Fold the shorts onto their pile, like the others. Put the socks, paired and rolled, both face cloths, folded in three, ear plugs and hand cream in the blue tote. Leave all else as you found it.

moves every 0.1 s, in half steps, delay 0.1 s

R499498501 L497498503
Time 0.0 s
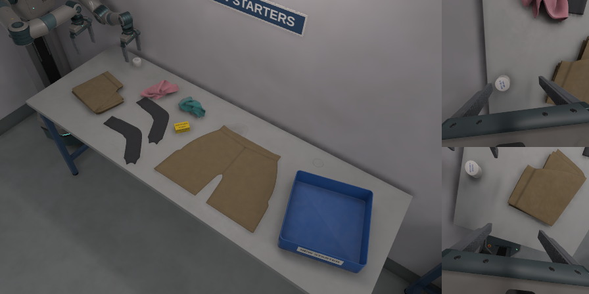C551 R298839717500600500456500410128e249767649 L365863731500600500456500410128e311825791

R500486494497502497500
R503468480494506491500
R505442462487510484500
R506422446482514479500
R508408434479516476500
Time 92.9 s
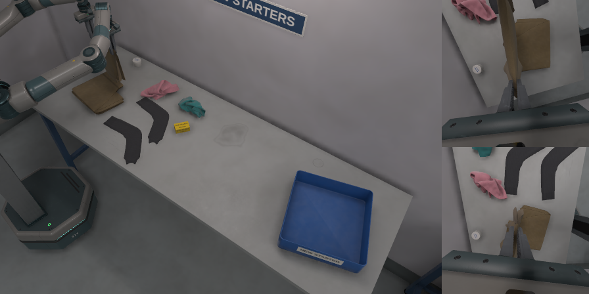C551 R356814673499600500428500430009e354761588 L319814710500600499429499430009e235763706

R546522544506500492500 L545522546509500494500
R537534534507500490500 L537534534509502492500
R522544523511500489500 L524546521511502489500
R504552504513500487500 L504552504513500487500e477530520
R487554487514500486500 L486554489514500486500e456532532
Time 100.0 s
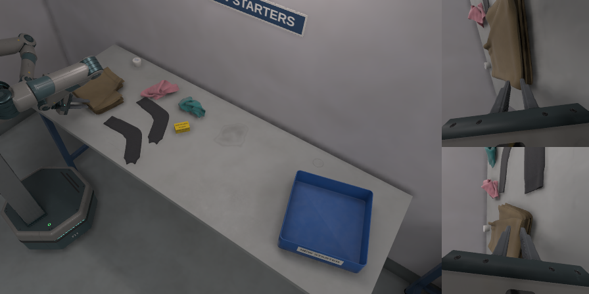C551 R311874629559557557459582460026e340790607 L274874667559557557459582460027e209827708

hold
hold
hold
L501498496
hold
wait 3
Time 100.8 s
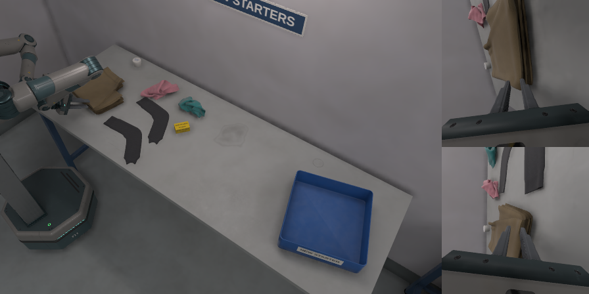C551 R311873629559557557459582460026e340790607 L274874667559557557459582460027e210827708

R501490496494498503503e509470494 L500498500499500501503
R501488496494496503500e507464496
L500496500
hold
hold
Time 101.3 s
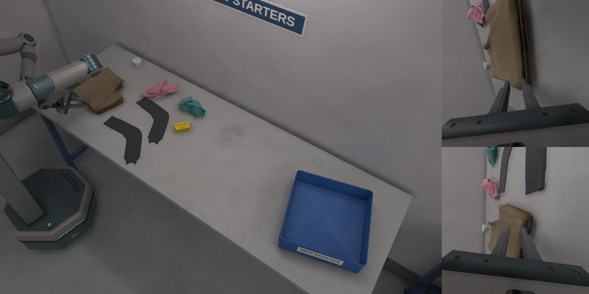C551 R311872628557559557459580457029e341787607 L274874667559558557459582459030e209826709

hold
L500498497
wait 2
R503498500494500506510 L504496501496498507509
R507494504487500513509 L508494509489498514508
R513490510481500521500 L514488514481496521500
R515488513476498527507e564404423 L517486520474496525500
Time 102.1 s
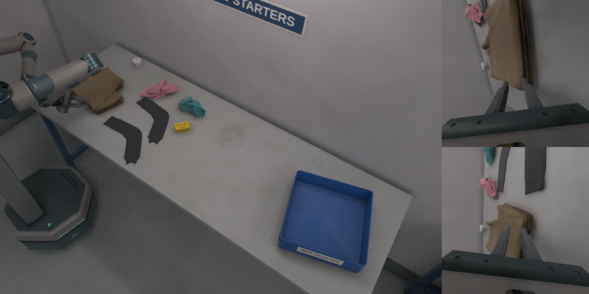C551 R312872629555564554456577454029e342783606 L275874668556562555456578456038e210825709

R517486514473498529500e573412403 L520484520470496529500
R517486514471498531500e574432390 L518482521469496531497
R515484516470498532500e569442390 L518480519469496531500
R515482516471496531500e556458397 L517478520467494529500
R513470510476492527500 L515470516470486521500
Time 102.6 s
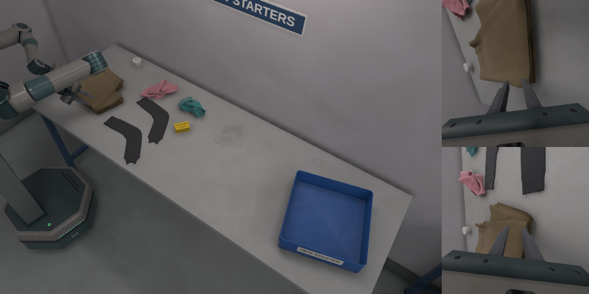C551 R315870632540583540443556440036e355768589 L279871673539582542443557441035e208812715

R510462501481490521500 L513462516473474513500
R507454493486486514500 L513454516480466506500
R506452489487486510500 L511450517483462503503e514468503
R506452486487484507500 L511450517484460501500
R507452487487484507503 L511450514483458500500
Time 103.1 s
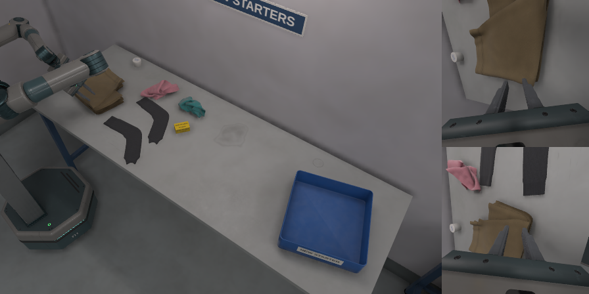C551 R318862632526591531442541429036e360757574 L282863677525591533453542422038e208804717

R509452486486486508500 L511450514483458500500
R510452487486486508500e495440458 L513450516484458501500e516460502
R509452486487486507500e492442460 L513450516484458501500e514442503
R507452487487484507500 L511448517484458501503e516430504
R506450486487484507500 L510448516484458501500e511442503
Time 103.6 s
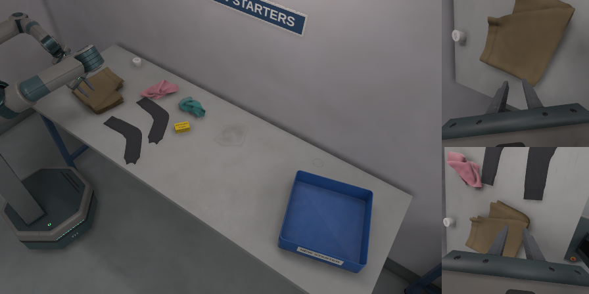C551 R320853630519595525448531420039e360744565 L285854680515595528478531408038e212796717

R507450487486484508503 L511448514484458501500
R509450486486486508500 L511448514484458501500
R509452486486486508500 L511450514484458501500e504466501
R509452486487486507500 L513450513483460500500e506460500
R506450486487484507500 L513450513483460500503
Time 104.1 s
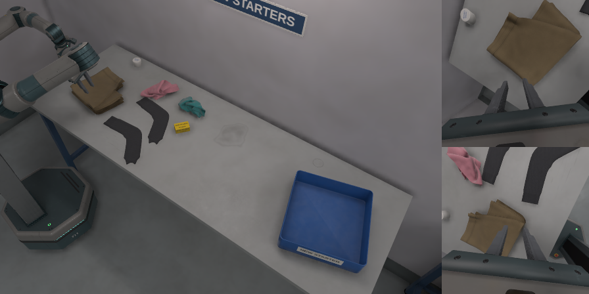C551 R322843627511598517456520412042e359735558 L287843683507598521506520402041e214787718

R506450486487484507500e496492479 L513450513483460500500e504458499
R506450486487484507500e497484477 L514448514484458501500e504450499
R509450486486486508500e497486480 L514448514484458501500e506452497
R509450486486486508503e497488483 L514448514484458501500
R509450486486484508500e499492484 L513448513484458501500
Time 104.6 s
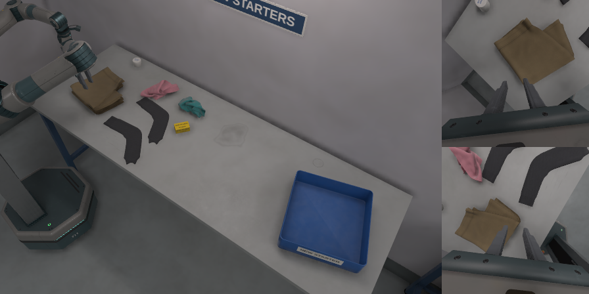C551 R323833625505600509465510407044e358731551 L290834686502599510534509406044e214777718

R509452486487484507500 L513450513486460500500
R506460489489488506500 L511456511487466498500
R504468490491490503500 L508466509490474499500
R501480493 L504478504494484500500
hold
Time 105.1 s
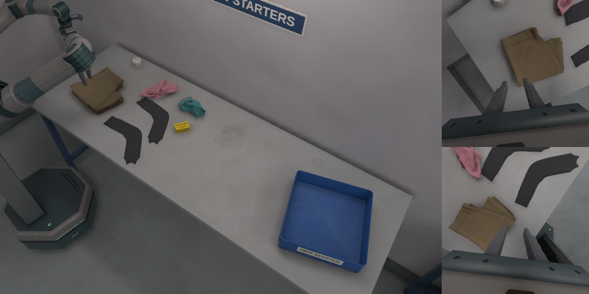C551 R325825622500600501474501404045e358729548 L293825689500600501556501417044e214773717

hold
hold
hold
B500498500
B501492501
B502483503
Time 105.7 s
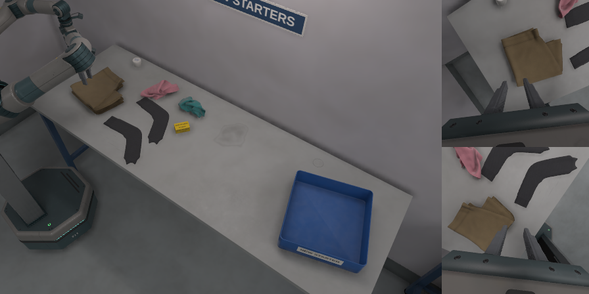C551 R325824622500600500474500403045e358729548 L293824689500600501558501418044e215772717

B503474505
B504465506
B505456507
B505449509
B506444510
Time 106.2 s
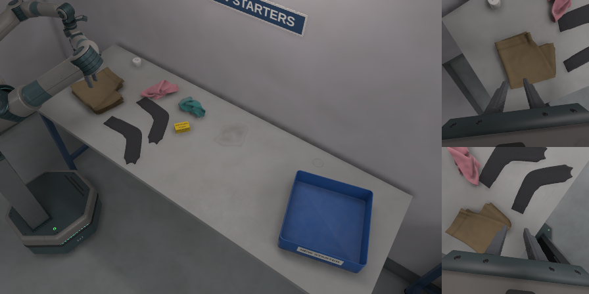C551 R336824615500600500476500403045e370729541 L303824682500600501559500419044e224772708

B507439511
B507434512
B507430512
B508429512
B509428513
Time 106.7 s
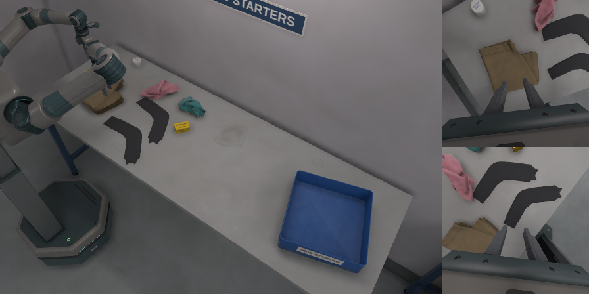C551 R359824600500600500480500402045e396729527 L324824665500600501562500422044e244772688

B508428513
B508430512
B507434511
B507438511
B506442510
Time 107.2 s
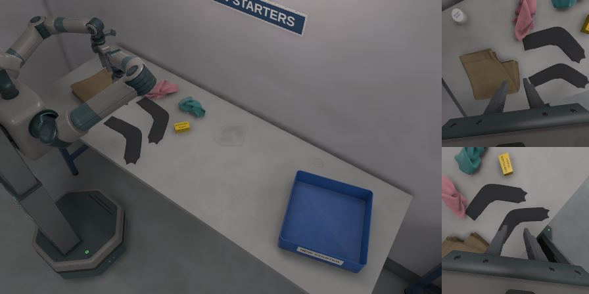C551 R388824583500600500484500401045e427729513 L349824646500600501566501425044e268772666

B506448509
B505456508
B504464506
L493500501 B503472505
B502481504
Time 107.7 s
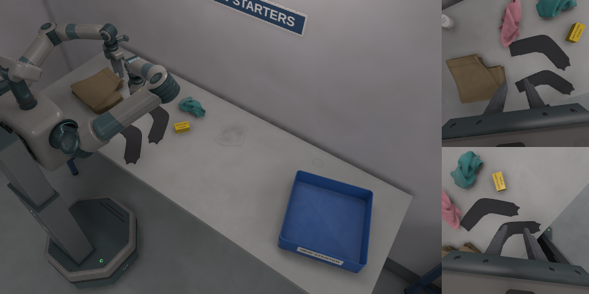C551 R407825572499600500488500401045e449729504 L367824635500600501568501427044e284772652

B501490502
hold
hold
hold
hold
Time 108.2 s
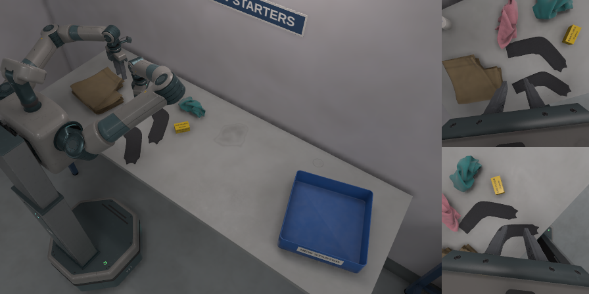C551 R411824571500600500488500401045e453729502 L370824633500600501569501427044e288772649

hold
R501514501 L510514507
R500532508 L520532520500498500500
R501556516 L532556533
R504572521 L541572544500496500500
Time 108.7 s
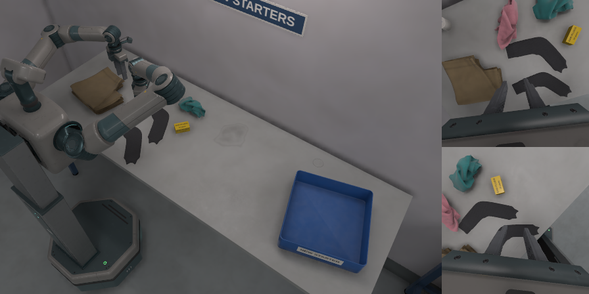C551 R411826571500600500488500401045e454730503 L371826634500600501569501427044e289774649

R505582523e505544545 L545582546
R504588521e504546547 L546588544501496499500
R503590520 L541592541501496499500
R503594517 L538596538
R501598516 L535598536501496499500
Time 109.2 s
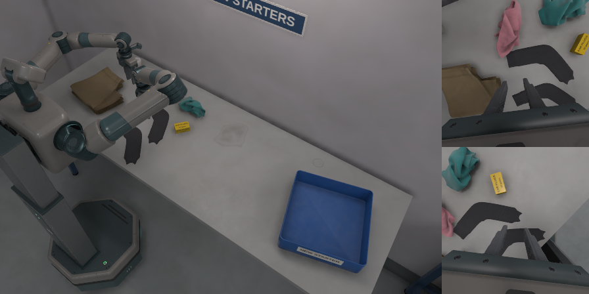C551 R412843576500600500488500401045e455739512 L380843643499600500571500429044e296782648

R503600514 L532600533501496499500
R501604513e511586537 L529604527501496499500e533552485
R501604510501502499500e512594533 L522606523501496499500
R500608508e510594533 L518606519501496499500
R500608506e503588534 L513608513
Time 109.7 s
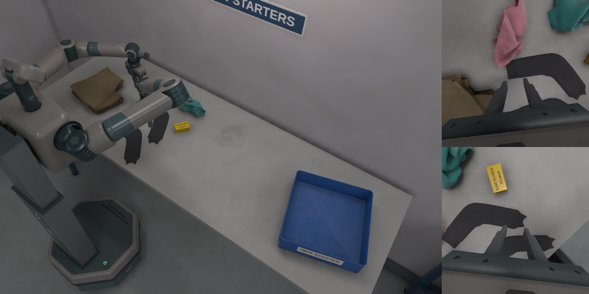C551 R413864579500600500488500401045e456753520 L387863649499600500572500431044e302793645

R500610503e501592530 L508608509
R499606501e507602516 L503608503501498499500
R499592499e508594506 L499592501
R499570499e504574504 L499568499
R499540499e499538507 L500540497
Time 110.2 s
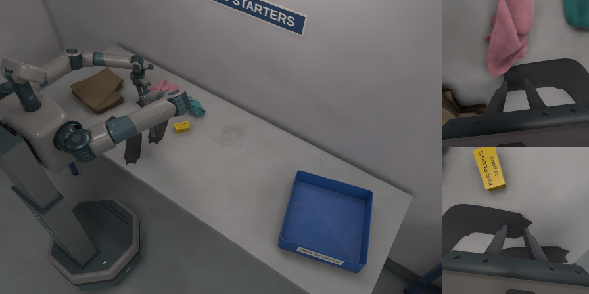C551 R413886580500600500487500401045e458772524 L388886651499600500574500432044e305804642

R499518499e499518504
hold
hold
hold
hold
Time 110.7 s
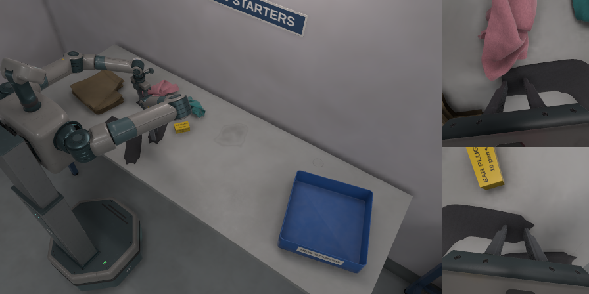C551 R413891580500600500487500401045e458777525 L389891651500600500574500432044e305808641

hold
hold
L497496500
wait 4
R499500499 L499500499
R499502499 L499502499
R499504499 L497506497
R499506499 L497506497
R499506499 L497506497
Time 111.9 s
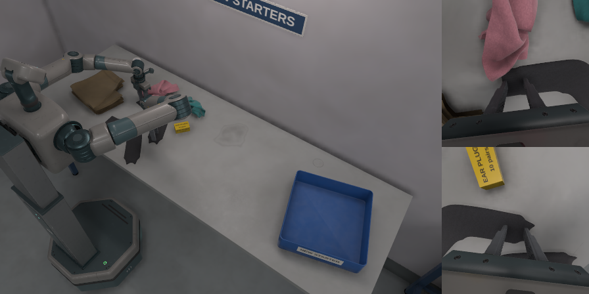C551 R413891580500600500487500401045e458777525 L389891652500600500574500432044e305808641

R499506499 L499504499
R499504499 L499504499
R499504499500500500497 L499506499
R499504499 L499506499
R499506499
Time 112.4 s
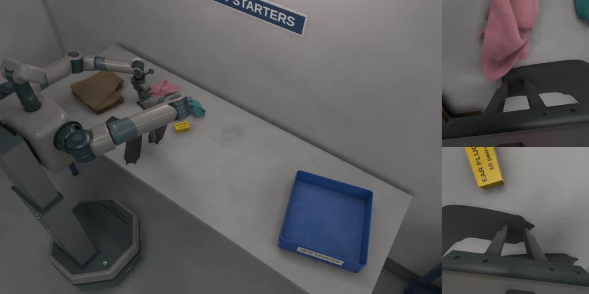C551 R413893580500600500487500401042e458778525 L389893651500600500574500432044e305809641

hold
hold
R499504499500500500496 L499504499500500500494
R499504501 L500504497
R500504503499500501493 L501504496500500500490
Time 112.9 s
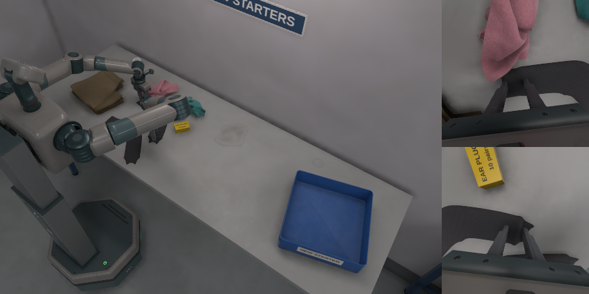C551 R413893580500600500487500401038e457778525 L389893651500600500574500432040e306809641

R500504506 L503504494
R500504506500500500494 L504504493500500500495
R500504508 L504504493
R500502506500500500493 L503504492500500500493
R500502508 L503504492
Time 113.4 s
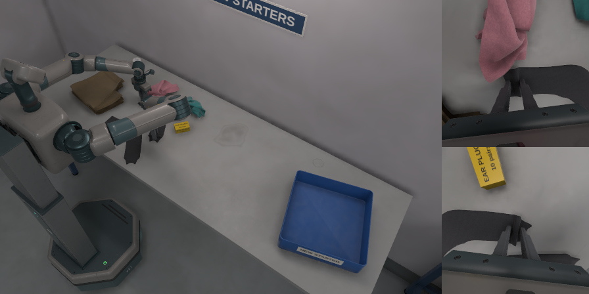C551 R413893581500600500487500401025e457778526 L390893651500600501574501432025e307809640

R500504506500500500494 L503504492500500500494
R499504507 L506504492
R500504506500500500495 L506504492499500499495
R500504506 L506504492
R500504506500500500495 L504504493
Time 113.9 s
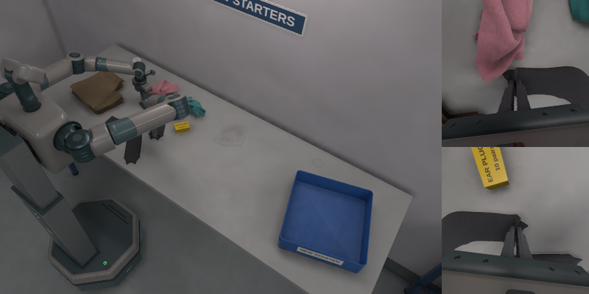C551 R413893583500600500488500401006e457779526 L391893650500600501574500432007e308809640

R501504507 L504504493499500501500
R500504506 L504504490
R501504504
L501504493500500500500
R500504500 L500504497
